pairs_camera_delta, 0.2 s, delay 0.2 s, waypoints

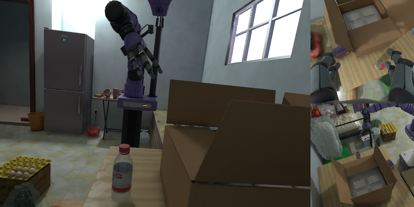R -15 -112 591, 51 86 -3, -27 12 -96, 120, tips 18 -68 147, 18 68 147, -18 68 147, -18 -68 147. Camera 386, 10 -98 -16

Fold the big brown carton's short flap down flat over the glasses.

done
